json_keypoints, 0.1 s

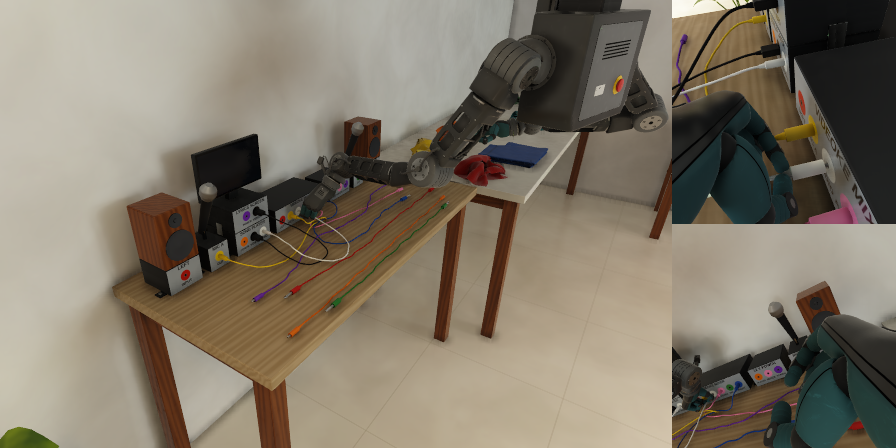R 342 -99 248, 8 89 -44, 99 -2 15, 9, tips 18 30 106, 18 64 108, 7 43 75, -10 40 66. L 592 468 31, 44 6 -90, 33 -94 10, 0, tips 16 -35 107, 19 -51 108, 7 -45 64, -10 -43 57. Base. Camera -558 1274 726, 69 -56 -46, -64 -77 -1
{"right": {"points": [332.5, -206.1, 300.6, 328.3, -98.7, 245.4, 356.5, -99.2, 249.7], "thumb": [17.8, 29.9, 106.1], "index": [17.6, 63.8, 107.7], "middle": [6.6, 43.0, 74.5], "ring": [-10.0, 40.2, 66.1]}, "left": {"points": [539.5, 461.0, 138.9, 595.8, 458.7, 32.5, 589.2, 477.4, 30.5], "thumb": [15.8, -34.7, 106.6], "index": [19.2, -50.6, 108.1], "middle": [6.8, -45.2, 63.8], "ring": [-9.8, -42.9, 56.7]}, "base": [0.0, 0.0, 0.000]}

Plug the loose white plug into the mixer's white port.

{"right": {"points": [335.0, -205.5, 301.3, 330.7, -98.0, 246.1, 359.3, -98.5, 250.5], "thumb": [17.9, 29.9, 106.1], "index": [17.0, 64.0, 107.7], "middle": [6.6, 43.1, 74.7], "ring": [-10.1, 40.2, 66.2]}, "left": {"points": [560.4, 464.6, 151.3, 618.2, 462.1, 45.7, 611.6, 481.2, 43.6], "thumb": [18.5, -43.1, 102.7], "index": [21.1, -41.5, 102.4], "middle": [6.8, -45.2, 63.7]}}
